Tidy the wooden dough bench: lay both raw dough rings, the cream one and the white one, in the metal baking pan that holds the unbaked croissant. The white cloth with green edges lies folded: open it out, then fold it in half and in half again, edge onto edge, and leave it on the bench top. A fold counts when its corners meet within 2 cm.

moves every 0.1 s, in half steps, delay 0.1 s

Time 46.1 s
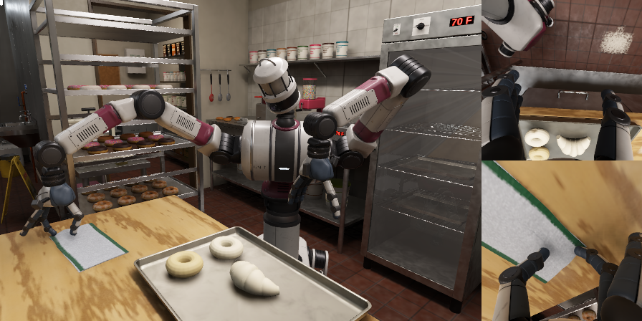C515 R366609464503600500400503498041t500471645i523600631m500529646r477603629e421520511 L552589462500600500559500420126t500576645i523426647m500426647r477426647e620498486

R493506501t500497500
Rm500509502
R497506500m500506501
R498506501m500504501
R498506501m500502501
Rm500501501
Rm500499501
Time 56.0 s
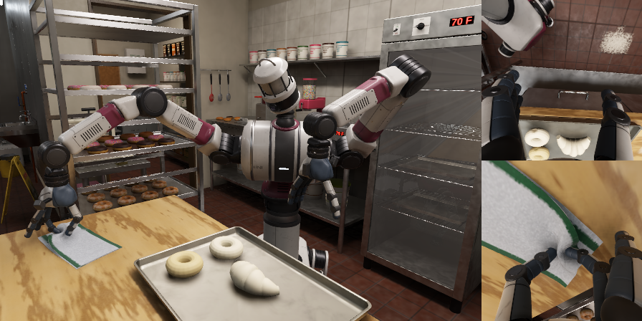C515 R366609464497600500400497498012t500483643i523587641m500513644r477586641e424518510 L552589462500600500559500420126t500576645i523426647m500426647r477426647e620498486

Rt500502500m500497500
hold
Rt500502500
Rt500502500m500498500
Rt500505499i500501499m500494498r500501499
Rt500513495m500483492r500502498
Rt500520491i500500499m500473484r500501499
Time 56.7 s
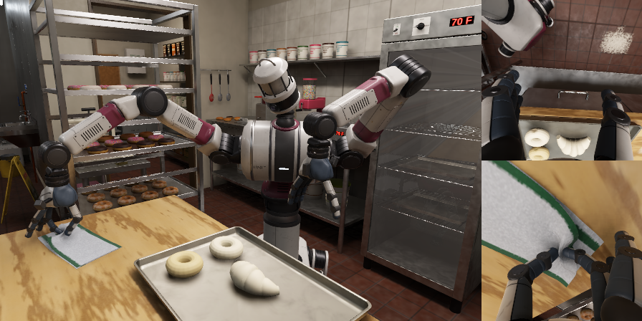C515 R366609464497600500400497498000t500488643i523587641m500506643r477583643e424518510 L552589462500600500559500420126t500576645i523426647m500426647r477426647e620498486

R500502500t500519491i500497502m500475485r500498501
Ri500495503r500496502
R501496502t500518491i500494503m500474485r500496502
R503492503i500497502r500497502
R504484505i500497501r500498501
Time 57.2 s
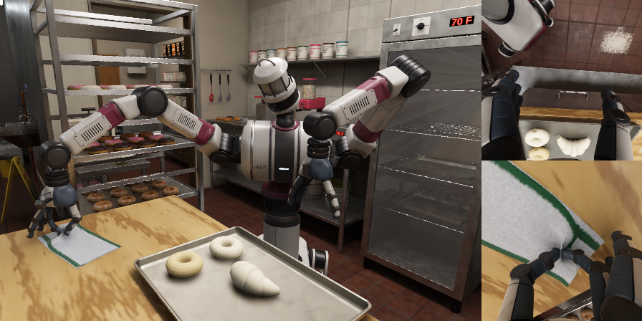C515 R367609465497600500400497498000t500490643i523581644m500506643r477580644e424517511 L552589462500600500559500420126t500576645i523426647m500426647r477426647e620498486

R505476506i500497501m500474484r500498501
R507474508t500519490i500499500
R505476509i500498501
R504482507
R504488505
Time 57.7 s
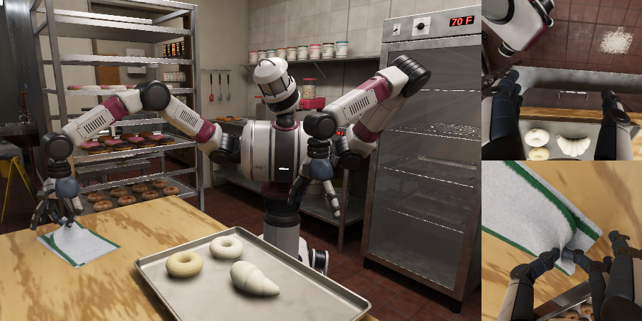C515 R368603466497600500400497498000t500490643i523579645m500506643r477578645e426513513 L552589462500600500559500420126t500576645i523426647m500426647r477426647e620498486

hold
hold
hold
hold
R501498502500496503500
R503496503500490503500
